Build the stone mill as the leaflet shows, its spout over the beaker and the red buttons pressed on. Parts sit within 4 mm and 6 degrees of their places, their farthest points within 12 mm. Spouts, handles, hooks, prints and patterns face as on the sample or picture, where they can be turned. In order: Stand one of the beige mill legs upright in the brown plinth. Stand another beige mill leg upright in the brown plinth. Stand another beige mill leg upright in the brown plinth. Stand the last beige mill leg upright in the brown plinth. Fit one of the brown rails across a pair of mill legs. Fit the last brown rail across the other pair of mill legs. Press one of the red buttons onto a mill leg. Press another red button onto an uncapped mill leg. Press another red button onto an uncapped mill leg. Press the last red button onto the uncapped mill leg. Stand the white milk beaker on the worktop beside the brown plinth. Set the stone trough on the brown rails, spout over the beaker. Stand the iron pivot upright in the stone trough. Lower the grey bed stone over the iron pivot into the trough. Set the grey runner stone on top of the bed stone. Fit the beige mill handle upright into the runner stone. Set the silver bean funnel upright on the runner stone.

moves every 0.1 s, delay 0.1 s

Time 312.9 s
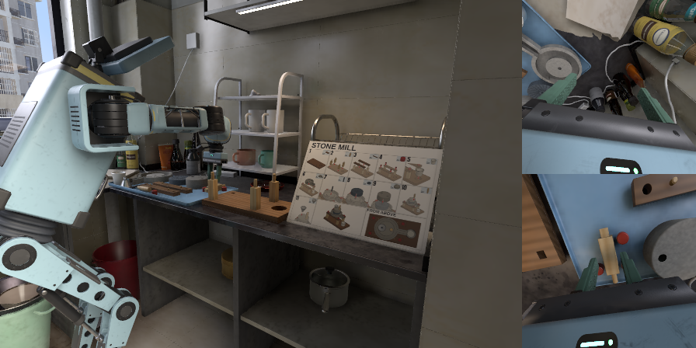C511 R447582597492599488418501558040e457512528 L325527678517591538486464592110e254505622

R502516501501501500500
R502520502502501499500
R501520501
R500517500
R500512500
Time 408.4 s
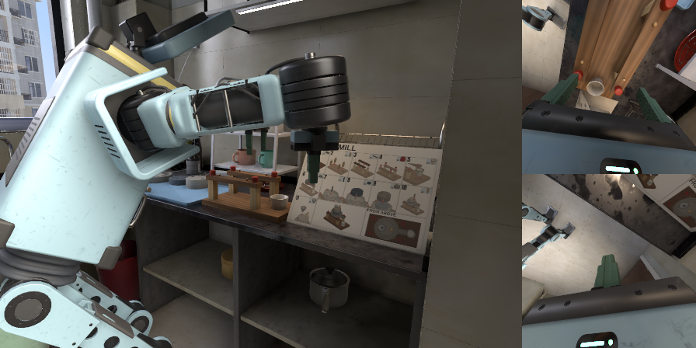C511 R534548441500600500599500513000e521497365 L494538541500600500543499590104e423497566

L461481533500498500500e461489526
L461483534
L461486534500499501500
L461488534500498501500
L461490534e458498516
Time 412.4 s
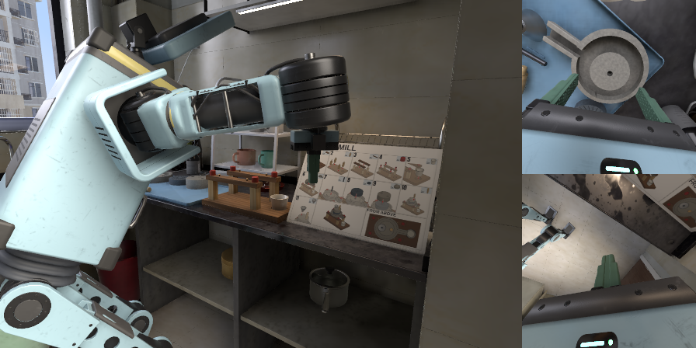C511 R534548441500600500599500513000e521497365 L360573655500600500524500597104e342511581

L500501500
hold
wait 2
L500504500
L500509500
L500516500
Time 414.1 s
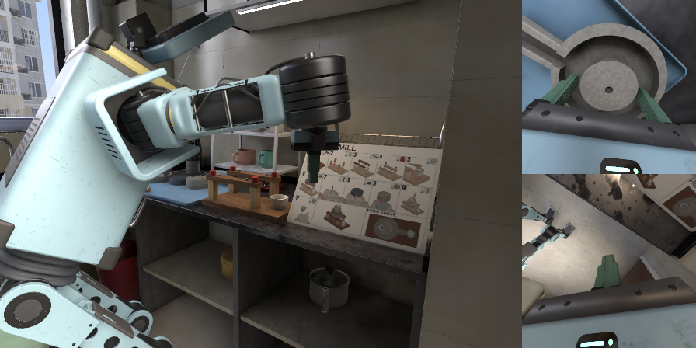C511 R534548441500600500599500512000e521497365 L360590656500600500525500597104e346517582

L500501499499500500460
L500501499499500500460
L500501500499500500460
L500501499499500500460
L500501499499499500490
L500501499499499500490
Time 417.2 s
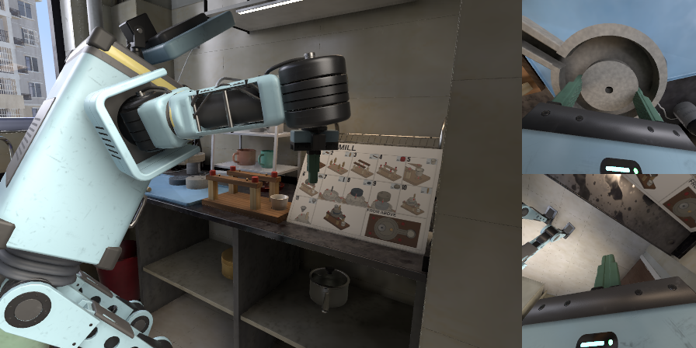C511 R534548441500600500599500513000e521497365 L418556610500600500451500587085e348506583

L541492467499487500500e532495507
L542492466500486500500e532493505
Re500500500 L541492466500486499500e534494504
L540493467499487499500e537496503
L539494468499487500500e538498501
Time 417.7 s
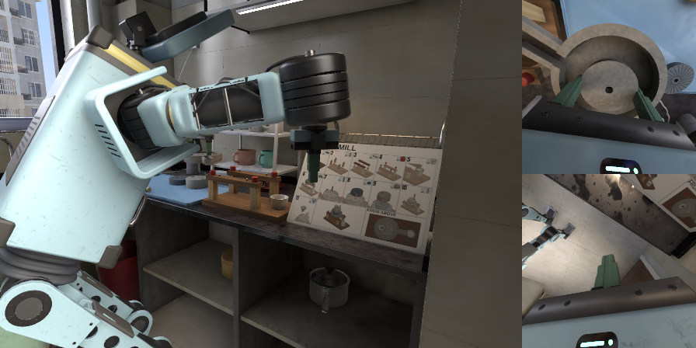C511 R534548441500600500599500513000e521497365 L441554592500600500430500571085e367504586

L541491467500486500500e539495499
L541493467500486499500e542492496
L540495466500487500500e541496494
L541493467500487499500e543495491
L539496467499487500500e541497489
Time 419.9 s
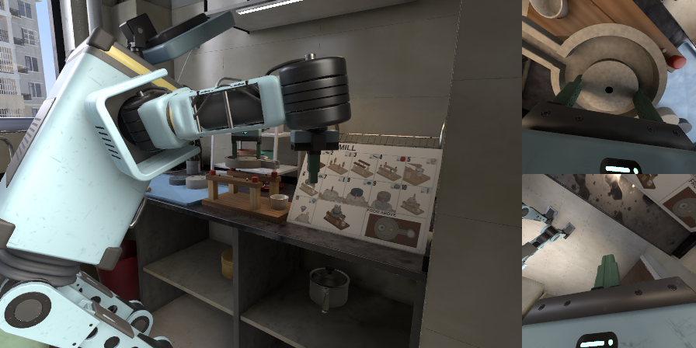C511 R534548441500600500599500513000e521497365 L487552554500600501403500523085e413501573

L493500477e500498500
L495503481499500500500e502501499
L497506488e503505499
L498508494e501505500
L499509498e501505500
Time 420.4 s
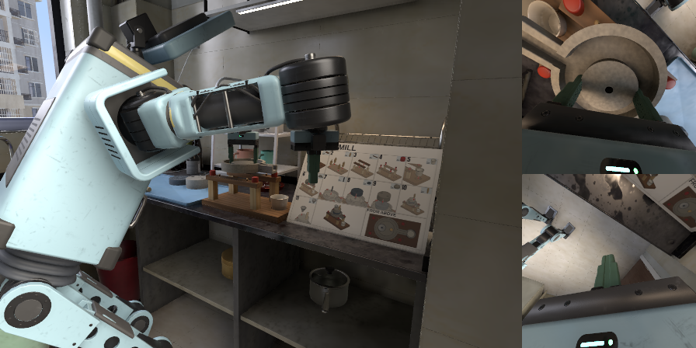C511 R534548441500600500599500513000e521497365 L485556544500600500403500523085e414503573

L500508500e501505500
L499507500e501504500
L499504500e501502500
L500502500
hold
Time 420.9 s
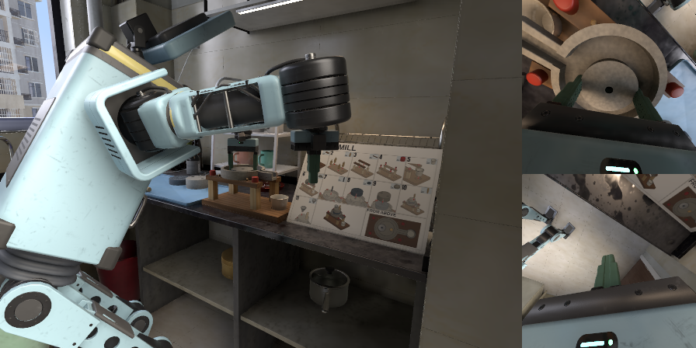C511 R534548441500600500599500513000e521497365 L485561544500600500403500523085e414505573

hold
hold
L500499500
L499501500500500500521
hold
hold
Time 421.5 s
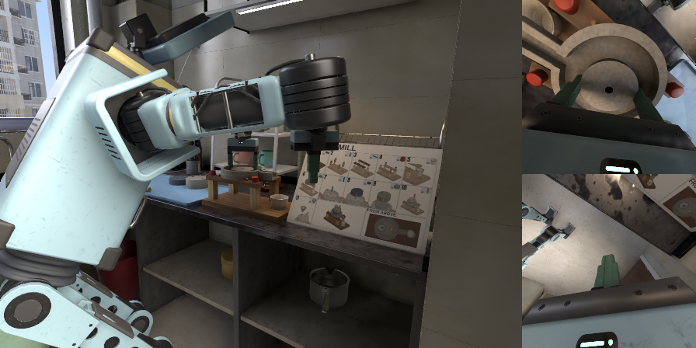C511 R534548441500600500599500513000e521497365 L485561544500600500403500523102e414505573

L500500500
hold
L500497500
L499492501
L495485503
L489482506499501501500e490489505
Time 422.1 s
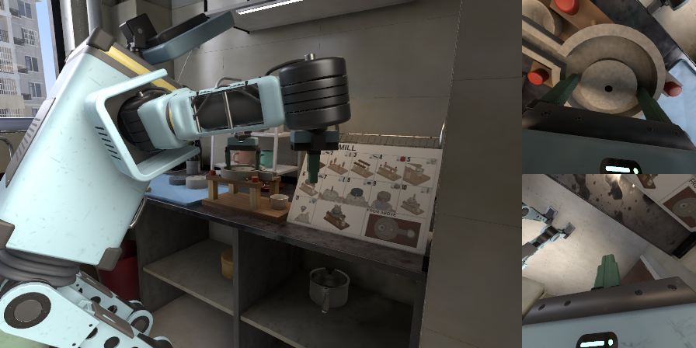C511 R534548441500600500599500513000e521497365 L484558545500600500403500523106e413503574

L478485512497502502500e478490511
L466491519496502503460
L457496523495503504460
L453499525494504504460
L452501526494504504460
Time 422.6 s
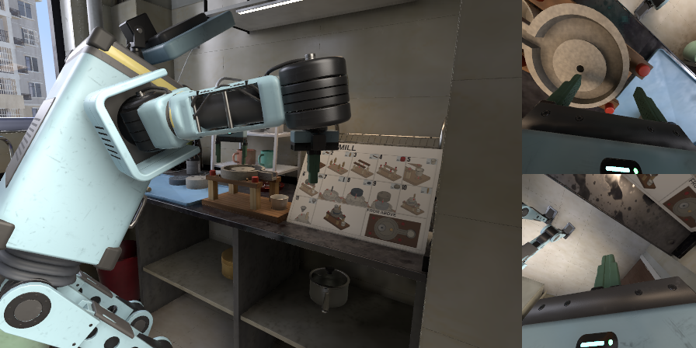C511 R534548441500600500599500513000e521497365 L467553554496600493404498528080e394502582

L453502526494504504460
L453503525494504504465e454504508
L452503526494504504500e453502505
L452502526494504504500e455504502
L453502526494504504500e459503499
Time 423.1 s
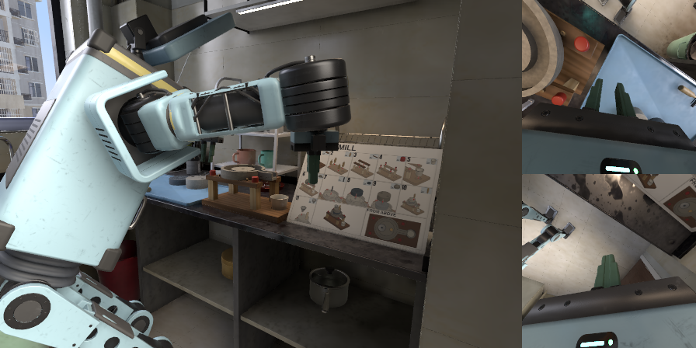C511 R534548441500600500599500513000e521497365 L440554568488598482407495535023e368505586

L452505526494504504500
L452504526494504503500
L452505526494504503500
L453505526495504503500
L453506526494504504500
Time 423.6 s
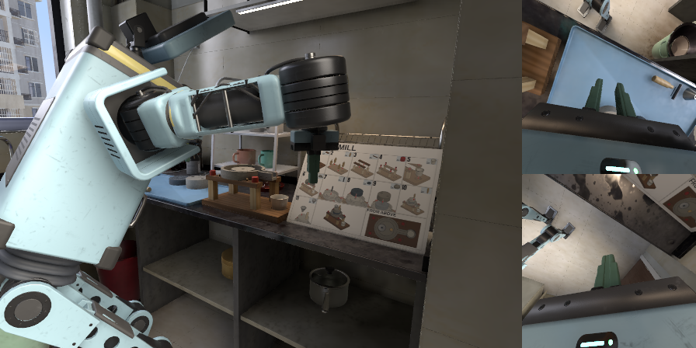C511 R534548441500600500599500513000e521497365 L413556582481594472410495543023e347507583

L453506525494503504500
L453507526494503503500
L453508526494504503500
L453510526494504503500
L453512526494504503500
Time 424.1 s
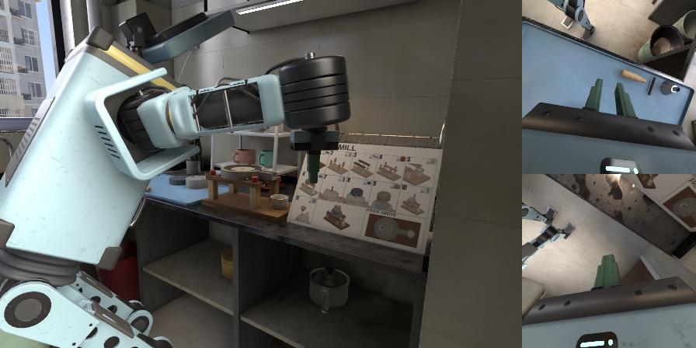C511 R534548441500600500599500513000e521497365 L387560596474589463413495550023e335509578

L454514526494504503500
L455516525494504502500
L458521523494503502500
L462526521494503503500
L470528516494504503500e510504505
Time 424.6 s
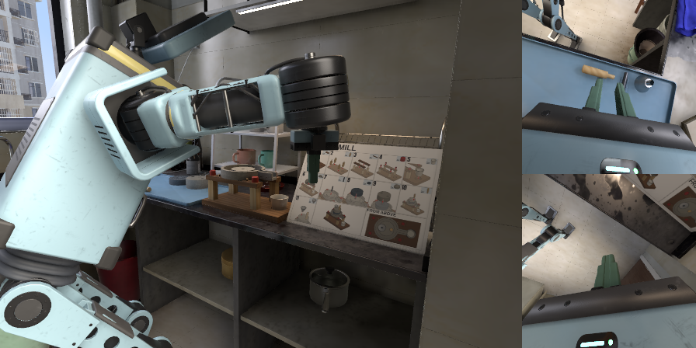C511 R534548441500600500599500513000e521497365 L362570610468582454417498555023e333512577

L479525511496503502500
L489517507498502501500
L495510503
L499504501
hold
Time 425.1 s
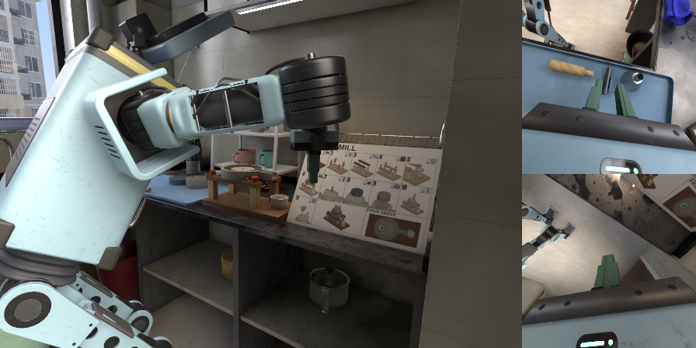C511 R534548441500600500599500513000e521497365 L353579614464579450419500559023e336513579

hold
hold
hold
L500504500
L501510500500499499500
L501517500
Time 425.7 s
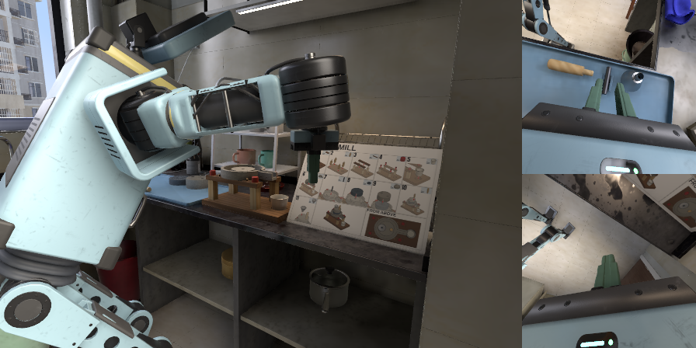C511 R534548441500600500599500513000e521497365 L354581614464579450419500559023e337514579

L501522500
L501521500
L500518500
L500512500
L500506500
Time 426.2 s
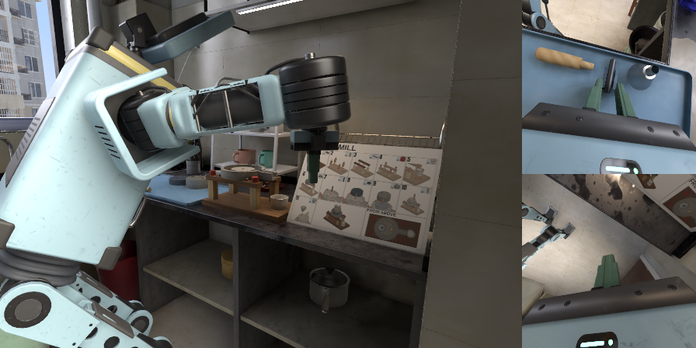C511 R534548441500600500599500513000e521497365 L354591614464579450419500558023e340517580

L500503500
hold
hold
L500503500500500500492
hold
hold
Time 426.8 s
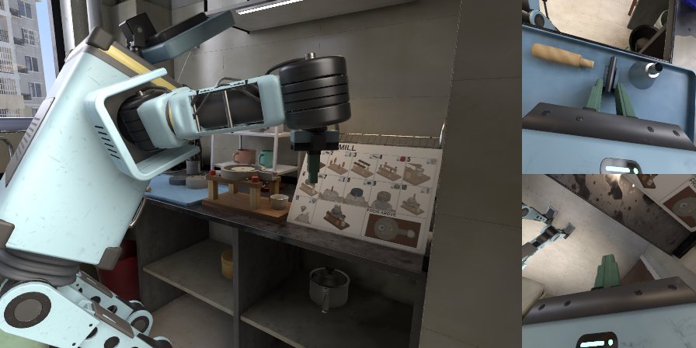C511 R534548441500600500599500513000e521497365 L354592615464579450418499558016e341517580

hold
L501502499499500499484
hold
L500502499
hold
hold
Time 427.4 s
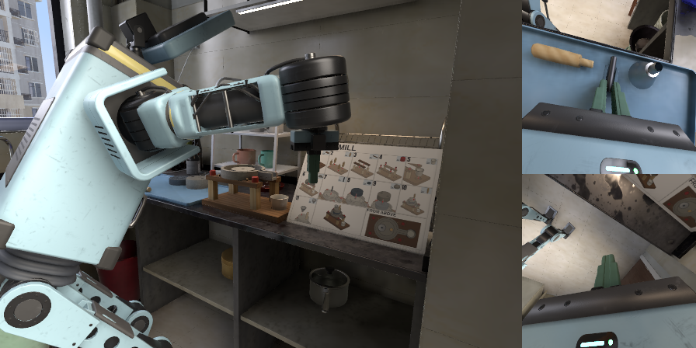C511 R534548441500600500599500513000e521497365 L354592615464579450418500558011e341517580

hold
L500497499
L500491499
L502478498501500497500
L506467497501502494500
L513459494501504490500
L521457490501505486500
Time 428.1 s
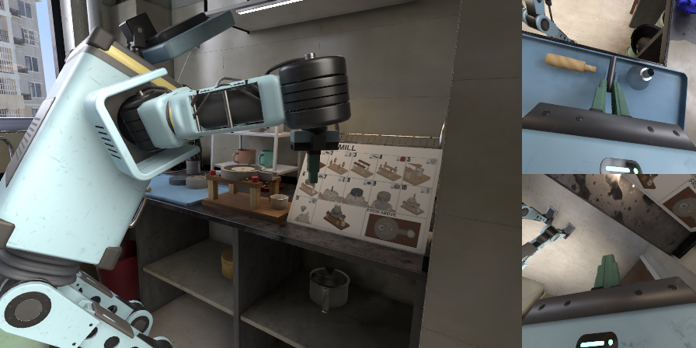C511 R534548441500600500599500513000e521497365 L356581613469582451420505560011e333513577

L529460485501506484500
L535465480501506483500
L541471478502506483500
L544476476503507483500
L546479475503507483500
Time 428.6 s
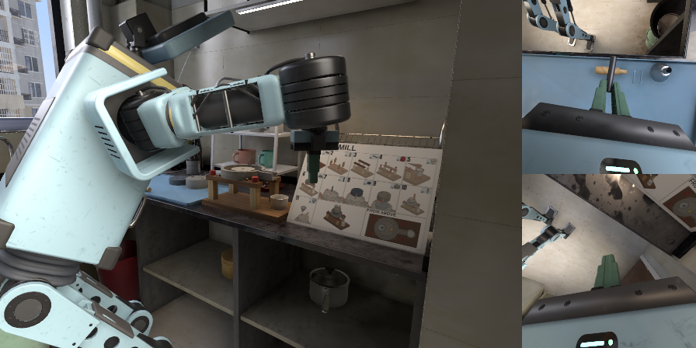C511 R534548441500600500599500513000e521497365 L375561604490590458433525570011e325509573

L547482474503507483500
L548484474504507482500
L549486474504507482500
L550488473505507483500
L550489473505507484500
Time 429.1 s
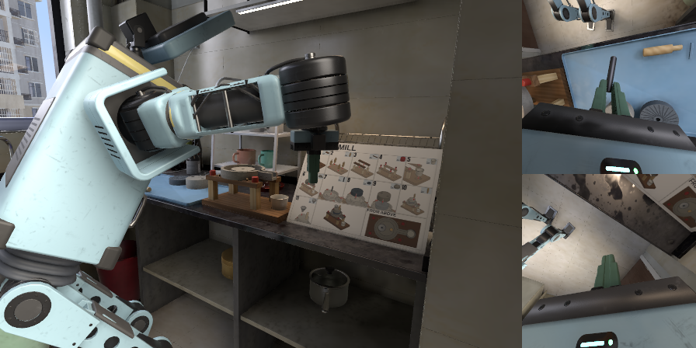C511 R534548441500600500599500513000e521497365 L401552589514593466454537580011e326508574

L550490473506507483500
Re499500500 L550491473507507483500e511496506
L550492473507507484500e515496509
L551492473507506484500e519498510
L550494473508506484500e521498511
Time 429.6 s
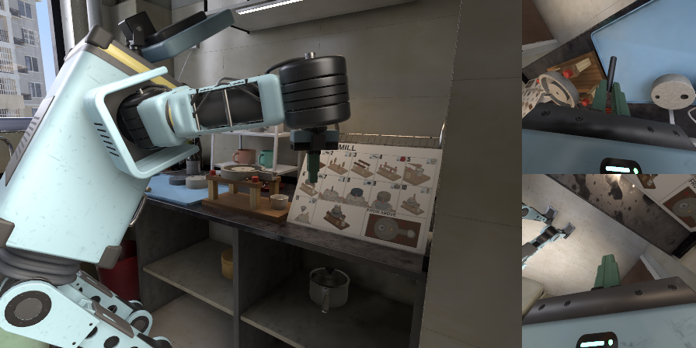C511 R534548441500600500599500513000e521497365 L428546574538589474477536590011e333507578

L550493473509507484500
L551494473509507484500
L551495473509506484500
L551495473510506485500
L550495473511505485500
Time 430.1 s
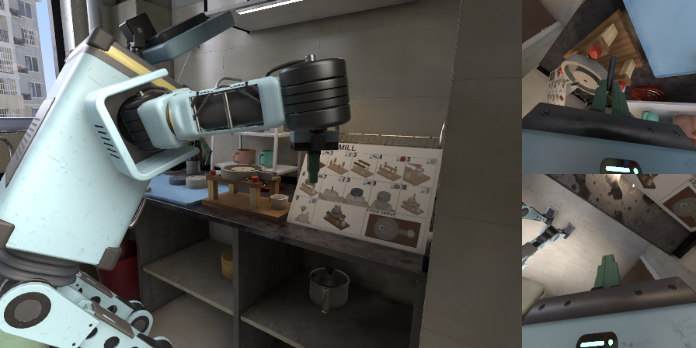C511 R534548441500600500599500513000e521497365 L456543560560578483497524597011e350506584

L550496473511505485500e544500507
L548497474510505486500e544502505
L541497478509504487500e539504502
L533498482508503490500
L521499489505502494500
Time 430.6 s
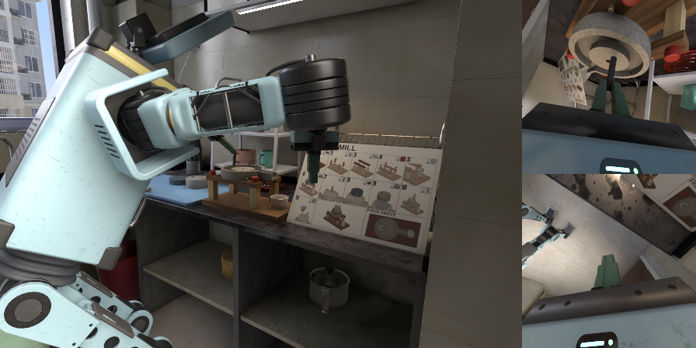C511 R534548441500600500599500513000e521497365 L480540546576564490510504599011e371508586

L511500495502501497500
L504501499
hold
L500500500
hold
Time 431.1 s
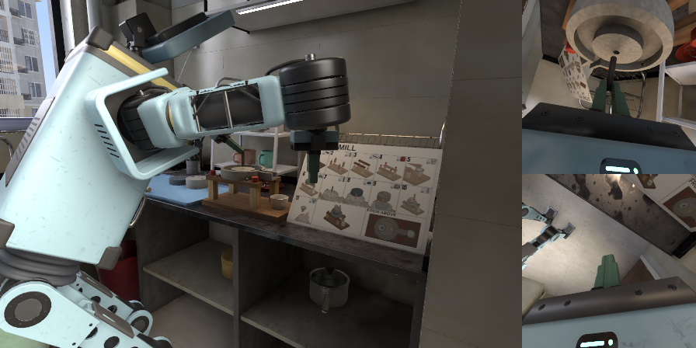C511 R534548441500600500599500513000e521497365 L484540544579561491511500599011e374509586

hold
L500503501
L501506501501499500500
L501509501
L500510500501500500500
L500511500
L500511500
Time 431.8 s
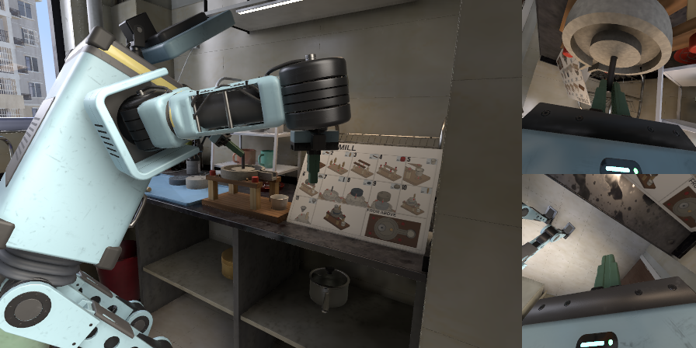C511 R534548441500600500599500513000e521497365 L485544544579561493510498599011e375511586

L501508500
L500506500
L500503500
hold
hold
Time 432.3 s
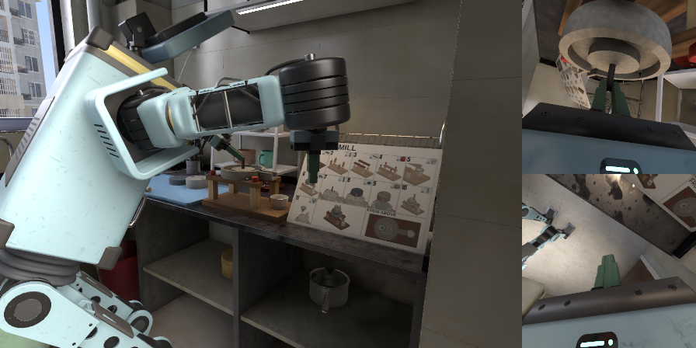C511 R534548441500600500599500513000e521497365 L485547544579561493511498599011e375513586

L500502500
L500501500500500501519
hold
hold
hold
L499499500
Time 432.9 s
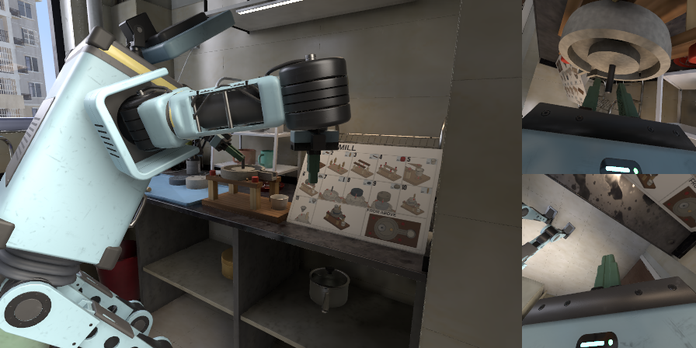C511 R534548441500600500599500513000e521497365 L485547544579561493511498599030e375513586

L497495500
L493491502
L485487506499499502500
L477485512498498504500
L470488523498497506500e466484499
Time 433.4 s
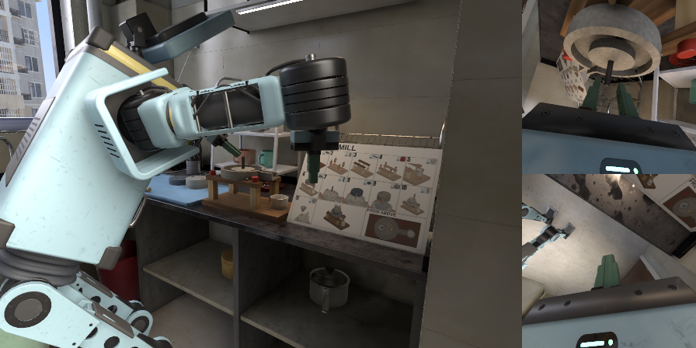C511 R534548441500600500599500513000e521497365 L478542547577563493509500600030e368509586

L465495532497496509540
L463500537495496510540
R500500500 L462504539495495511540
L461506541496494512540
L462506540496494512540
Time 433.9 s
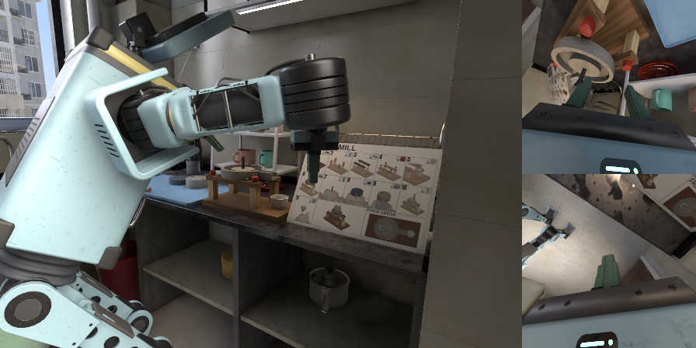C511 R534548441500600500599500513000e521497365 L457542567564576494499509600074e347506583

L462506540496494512536
L462507540497494512500
L462508541497494511500
L462509540497493511500
L461509540498493512500
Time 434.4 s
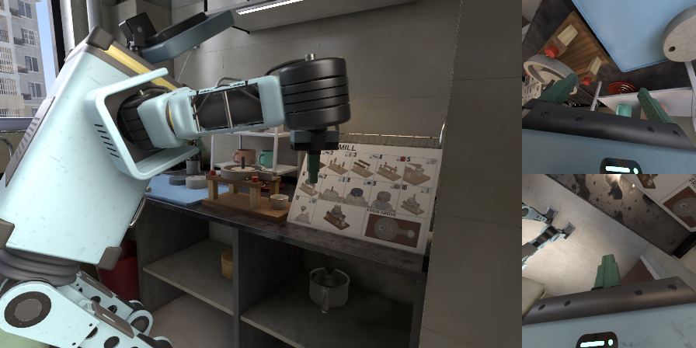C511 R534548441500600500599500513000e521497365 L436546589547588495485514598110e335507579

L462510540498493512500
L462512540498492512500
L462513540499492511500
L462514540500493511500
L463517538500493511500
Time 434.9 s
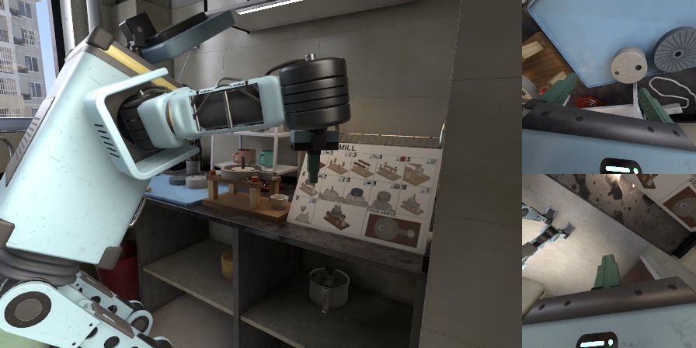C511 R534548441500600500599500513000e521497365 L414552611528596497468512594110e332508577

Re499500500 L464520537499492511500e504499502
L465524537500492512500e507500504
L468528534501492512500e509501505
L471533529501492511500
L478533522501493509500
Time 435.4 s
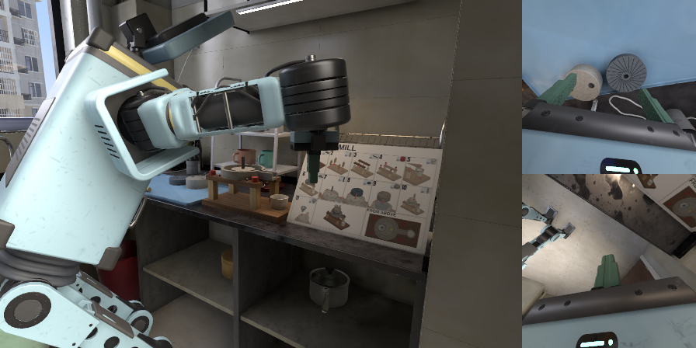C511 R534548441500600500599500513000e521497365 L395567630507600498453505588110e336508579

L485531515501495508500
L492520508501497505500
L497511503501498502500
L499504500500499501500
L500501500
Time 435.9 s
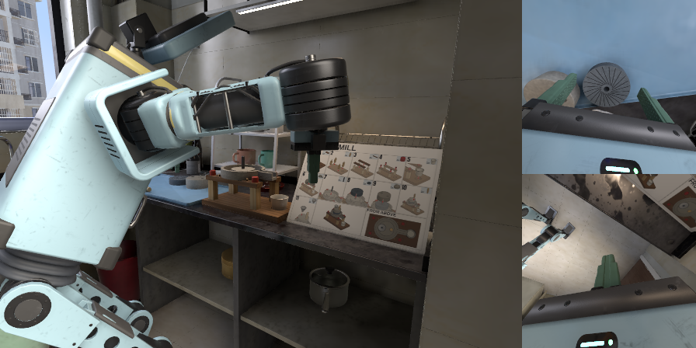C511 R534548441500600500599500513000e521497365 L391577634499600499447500585110e339510580

hold
hold
hold
L500504500
L501510501501501499500
L501516501
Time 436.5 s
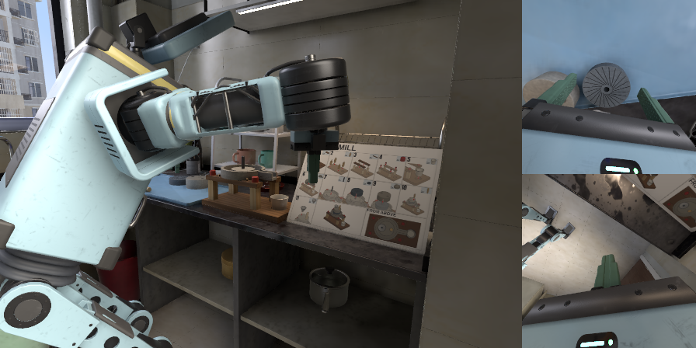C511 R534548441500600500599500513000e521497365 L391578635499600499448500585110e339511580

L501520501501500499500
L501523501
L501522501
L503517502
L506512503
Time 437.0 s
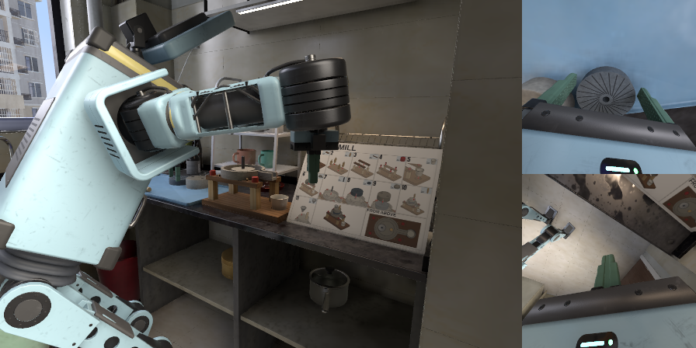C511 R534548441500600500599500513000e521497365 L391589635500600500448500585110e342514581

L509506505
L510502506
L510500506
L508500505
L505500503
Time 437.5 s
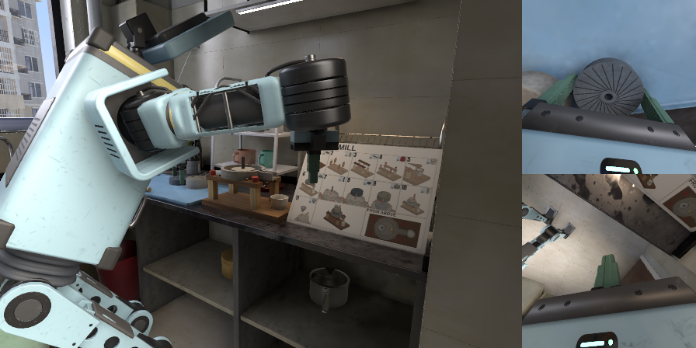C511 R534548441500600500599500513000e521497365 L396591638500600500448500585110e348515583

L503500502
hold
hold
L500500500500500500460
L500500500500500500460
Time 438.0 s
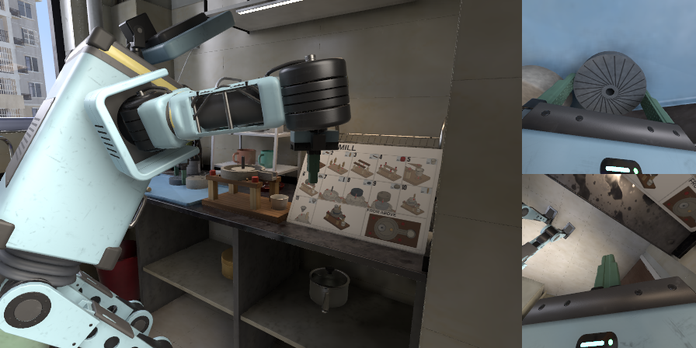C511 R534548441500600500599500513000e521497365 L398591639500600500448500585109e349515583

L500500500500500500460
L500500500500500500490
L500500500500500500490
L500500500500500500490
hold
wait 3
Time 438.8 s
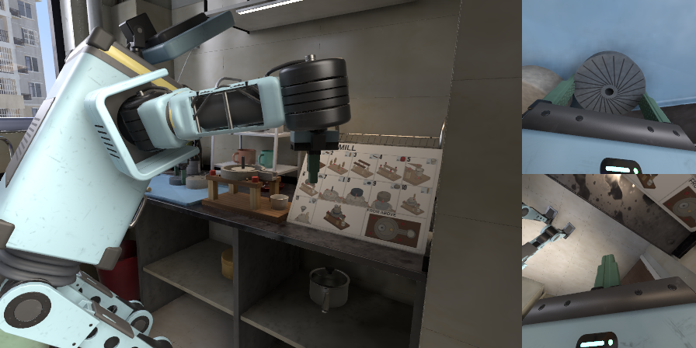C511 R534548441500600500599500513000e521497365 L398591639500600500448500585101e349515583

L500495500
L500488500e498493500
L502474500500501499500e496489500
L503462498500503499500e493488499
L506453493500506500500e493487499
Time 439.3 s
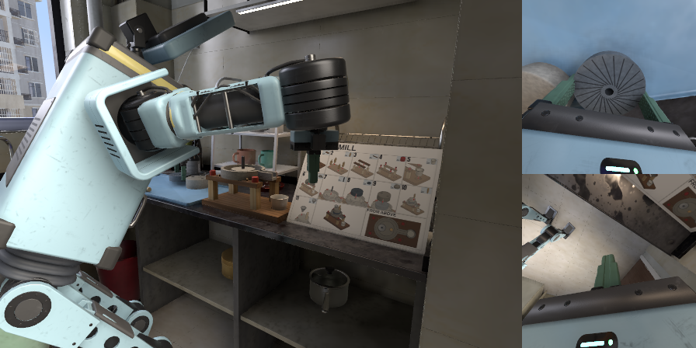C511 R534548441500600500599500513000e521497365 L398583639500600500450500586101e347512583

L511449487500508500500e494487499
L519453480500510500500e498488500
L524459474500511500500e500489500
L528464469500512500500
L531469466500512500500
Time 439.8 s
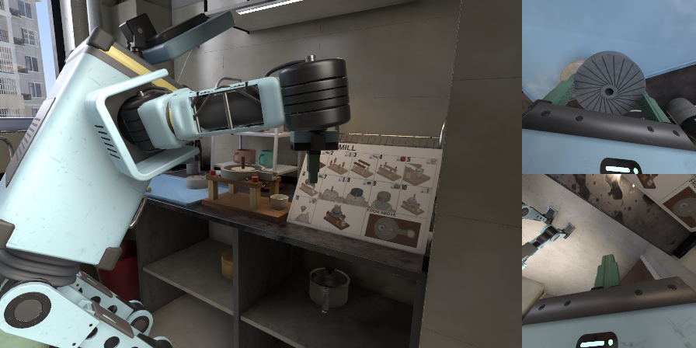C511 R534548441500600500599500513000e521498365 L409560627500600500467500594101e346506583

L534474463500511500500
L535477462500511500500
L535480462500511499500
L536482461500512499500e520491504
L536485460500512500500e524490504
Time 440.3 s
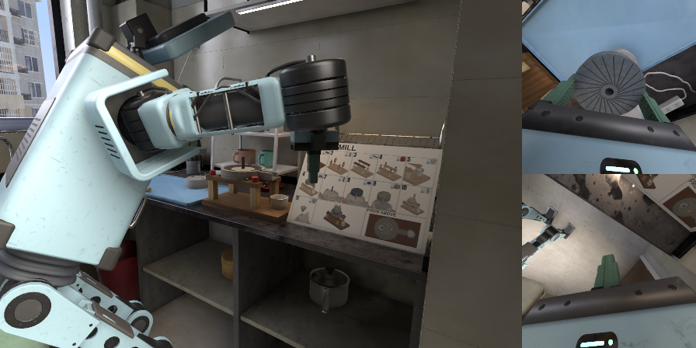C511 R534548441500600500599500513000e521497365 L428548606501600501489499599101e355502584

L535486461500511500500e526491502
L536488460500511500500e530491502
L536488460500511500500e534491501
L536490460500512500500e535494500
L536491459500512500500e536494498
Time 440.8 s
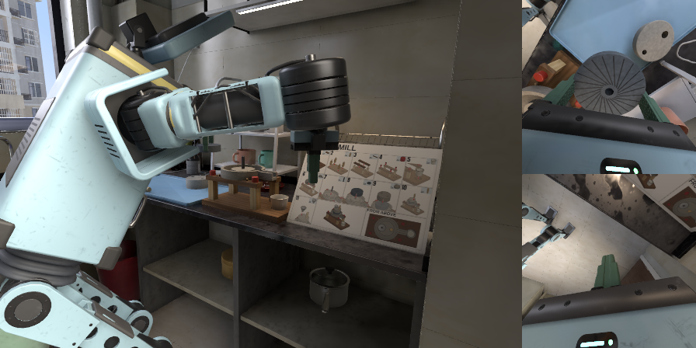C511 R534548441500600500599500513000e521497365 L448543584501600501511499599101e372498585

L537492459500511500500e539491495
L536492460500511500500e541492493
L536492460500511500500e540495491
L537493460500511499500e541493488
L536496460500512500500e542494485
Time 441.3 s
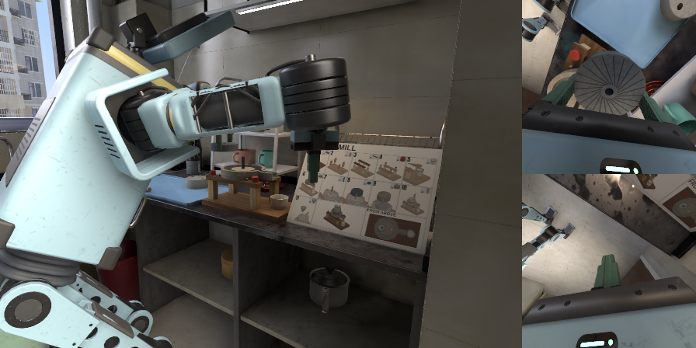C511 R534548441500600500599500513000e521498365 L469540562501600501532499595101e395494581

L536494461500512499500e540494483
L532496465500510499500e535497483
L525497471500508500500e529497484
L516498481500505500500e518498489
L508497491
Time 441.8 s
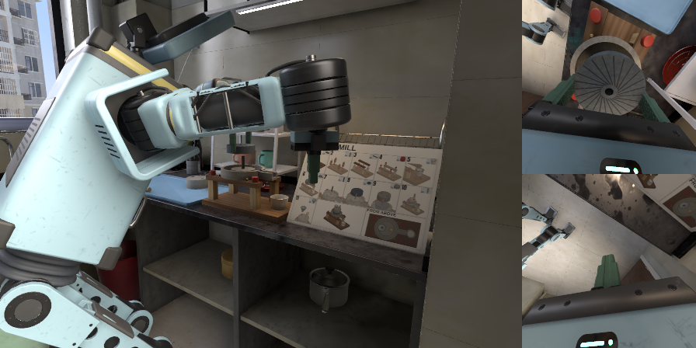C511 R534548441500600500599500513000e521497365 L484539545501600501548499588101e413493572

L502498498
hold
hold
hold
hold
L499502499
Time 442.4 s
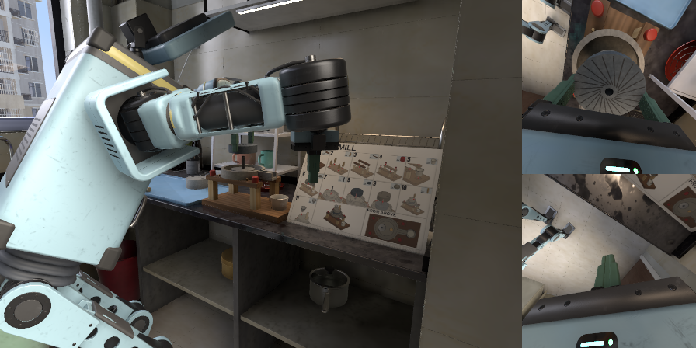C511 R534548441500600500599500513000e521498365 L485539544501600500548499588101e413493572

L499506498500501501500
L499508499
L500507499
L500506500
L500504500
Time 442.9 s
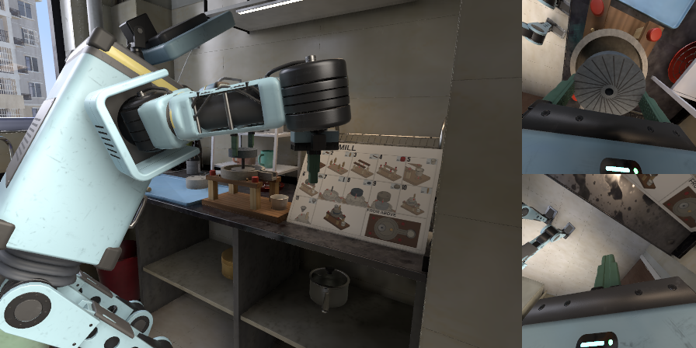C511 R534548441500600500599500513000e521498365 L485543544501600500548499588101e414495572

L499501500
hold
L500498499
hold
hold
